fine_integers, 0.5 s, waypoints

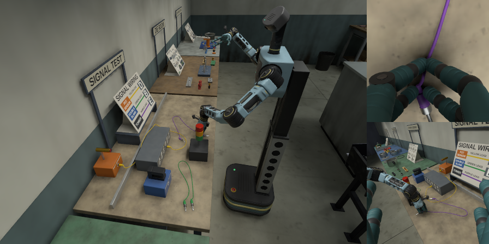R 398 -367 543, 37 91 -16, 89 -40 -21, 112, tips 19 -66 131, 19 66 131, -19 66 131, -19 -66 131. L 459 134 19, 18 -6 -98, -32 -95 0, 0, tips 18 3 132, 19 -7 133, -19 -19 131, -19 2 130. Base. Camera 277 1296 973, 21 -78 -59, -97 -24 -3
39753,-36716,54263,-16929,-8925,-12398,11170,1857,-6585,13116,1857,6570,13121,-1857,6570,13121,-1857,-6570,13121,45931,13354,1917,30583,-5010,2932,0,1845,325,13212,1857,-673,13306,-1857,-1896,13061,-1857,186,12986,0,0,0

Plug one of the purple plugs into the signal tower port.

39758,-36715,54246,-16934,-8939,-12401,11170,1857,-6583,13116,1857,6567,13123,-1857,6567,13123,-1857,-6567,13123,45667,12915,1957,28513,-11233,2701,0,1845,-1363,12281,1857,1974,11819,-1857,124,12309,-1857,-1631,11906,8,8,2
